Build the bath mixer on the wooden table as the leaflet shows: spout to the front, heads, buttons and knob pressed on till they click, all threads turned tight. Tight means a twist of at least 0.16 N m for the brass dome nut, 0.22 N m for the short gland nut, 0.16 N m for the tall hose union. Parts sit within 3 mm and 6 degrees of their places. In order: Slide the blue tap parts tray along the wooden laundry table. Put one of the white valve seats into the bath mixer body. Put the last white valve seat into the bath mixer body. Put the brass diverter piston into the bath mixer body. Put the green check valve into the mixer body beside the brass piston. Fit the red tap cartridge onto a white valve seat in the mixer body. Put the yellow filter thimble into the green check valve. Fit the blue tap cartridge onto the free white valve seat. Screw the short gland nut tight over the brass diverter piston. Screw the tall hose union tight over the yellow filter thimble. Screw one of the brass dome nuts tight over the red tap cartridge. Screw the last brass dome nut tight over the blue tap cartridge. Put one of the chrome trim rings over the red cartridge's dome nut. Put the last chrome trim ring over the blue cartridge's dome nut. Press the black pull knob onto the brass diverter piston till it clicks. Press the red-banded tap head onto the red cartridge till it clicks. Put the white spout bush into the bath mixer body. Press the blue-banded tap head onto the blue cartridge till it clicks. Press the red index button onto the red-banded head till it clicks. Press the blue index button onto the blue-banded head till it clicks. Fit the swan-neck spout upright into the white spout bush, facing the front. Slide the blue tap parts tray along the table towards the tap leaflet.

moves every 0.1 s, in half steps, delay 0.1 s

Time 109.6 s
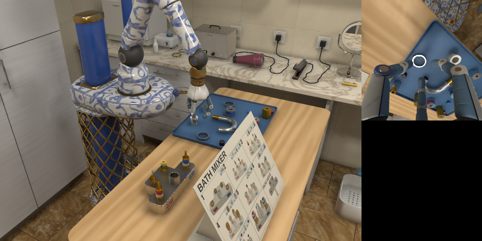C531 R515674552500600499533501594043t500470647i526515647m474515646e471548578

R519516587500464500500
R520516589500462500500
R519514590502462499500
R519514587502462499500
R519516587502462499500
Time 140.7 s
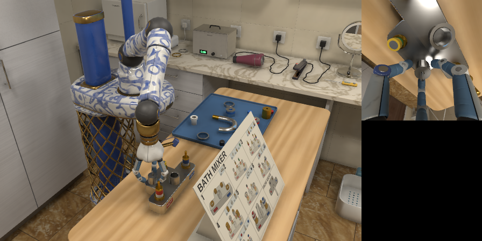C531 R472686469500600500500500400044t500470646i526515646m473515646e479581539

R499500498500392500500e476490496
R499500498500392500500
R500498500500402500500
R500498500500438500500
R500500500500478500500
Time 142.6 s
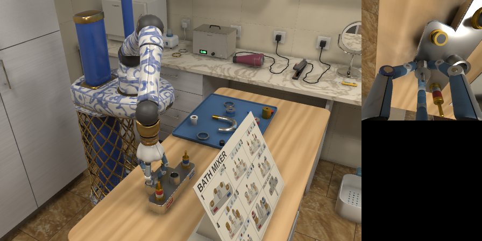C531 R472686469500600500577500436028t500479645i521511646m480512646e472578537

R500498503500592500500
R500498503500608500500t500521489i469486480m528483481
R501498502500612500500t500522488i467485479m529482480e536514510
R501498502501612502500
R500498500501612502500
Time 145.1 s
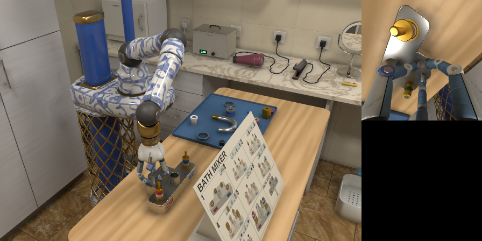C531 R473686469501600500411501547026t500481645i522507645m482512645e492591541

hold
Rt501515493i471493485m520483487
Rt500505498i491499497m506495497
Rt500499500i501500500m500501500
Ri501501500m499501500
Rt500499500i501501500m499500500
R500500500t500498500i501502500m498500500
Rt500497500i502503500m497501500
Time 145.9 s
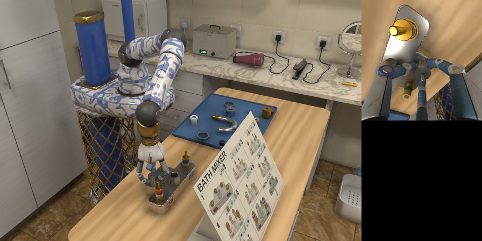C531 R473686469501600500412501547032t500478645i525508646m480513646e492591541

Rt500497500
Rt500497500i501502500m497501500
Rt500497500i500503500m497501500
R500496500t500497501i500503501m498501501
R500482500t500497501i500503501m498501501
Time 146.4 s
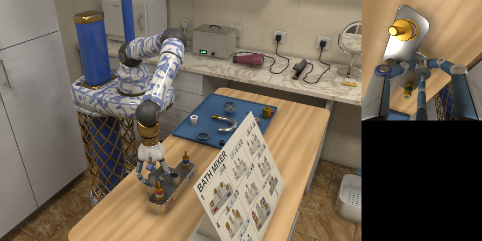C531 R473686469501600500412501547039t500473645i526512646m476514646e492591541

R500462500
R501436502500498500500i500502500
R507420505500492500500
R524416517500480500500
R542428530501468502500
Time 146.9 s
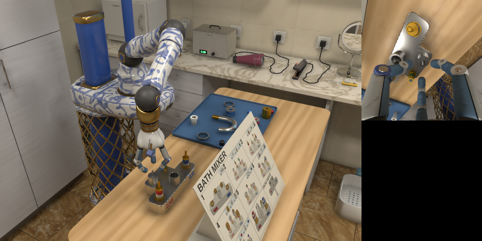C531 R474672470501600499410501543043t500471646i526515647m475515647e491585545

R562456545501462502500e524466552
R574482556500462500500e530474556
R579502560502462499500
R580512561503462500500
R580516558501464502500
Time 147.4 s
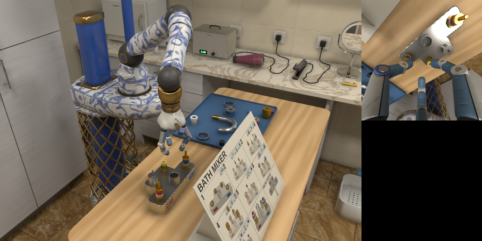C531 R492664483501600499401501510043t500471646i526515647m475515647e496575559

R580516558500464500500
R579518560502462499500
R579518560502462499500
R580516558500462500500
R579518560501462502500e523504541
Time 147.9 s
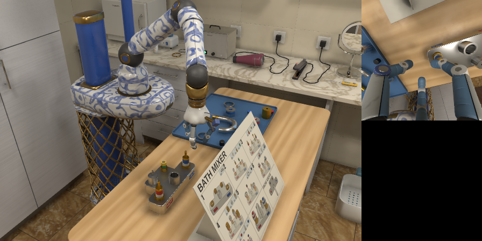C531 R513669499501600500403500476043t500471646i526515647m475515647e502572571

R578518558500462500500e523508538
R579518560502462499500
R579516560502464499500
R578516558500464500500
R580520558500462500500
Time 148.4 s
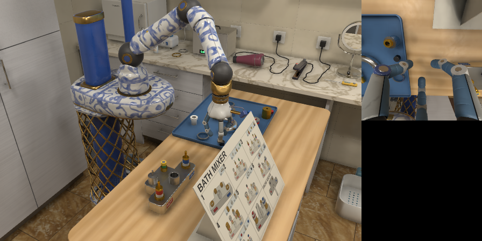C531 R535674515500600500417500444043t500471646i526515647m475515647e507574581

R576522557500464500500
R565524548502468499500
R551524538500474497500
R532522523
R518516513500496500500
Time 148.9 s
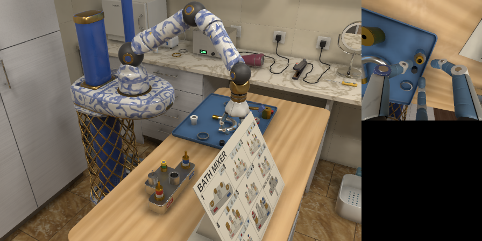C531 R552680527500600500437500423043t500471646i526515647m475515647e512578587

R507508505
hold
hold
hold
hold
R499506498
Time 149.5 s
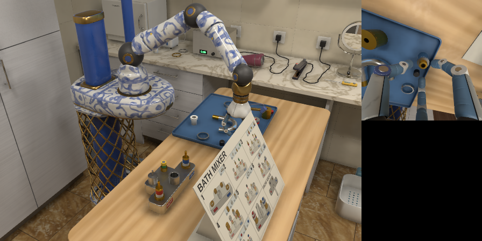C531 R553682528499600500437500422043t500471646i526515647m475515647e513580587

R497514497
R497526497
R497532497
R497532497
R499528498
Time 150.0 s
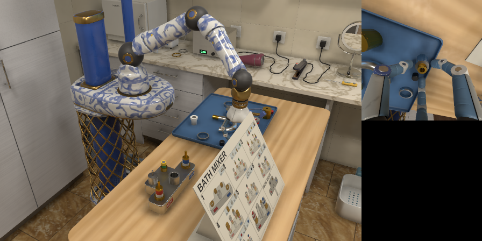C531 R553688528499600500437500422043t500471646i526515647m475515647e514582586

R500520500
R500514500
hold
R500502500
hold
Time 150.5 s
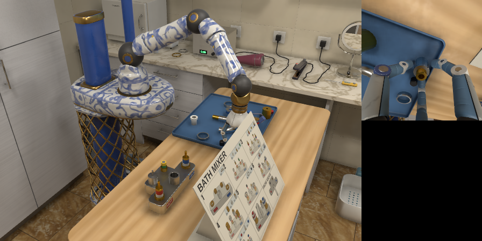C531 R553692528500600500437500422043t500471646i526515647m475515647e515585585

hold
Rt500505500i495497500m505497500
Rt500510500i490494500m510494500
Rt500504501i497498500m502499500
Rt500506498i492495496m508495496
Rt500512494i483490491m516491491
Rt500519490i476486486m523487486
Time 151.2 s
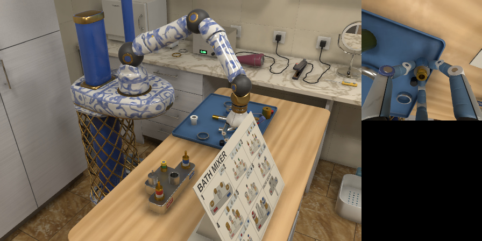C531 R553692528500600500437500422031t500476647i521512647m480511646e515585585

R500490500
R500474500t500513494i482489490m518490491
R489458493500498500500e489476509
R472446484500496500500e481466502
R453442474502488499500t500515493i479488488m520489489e471458493
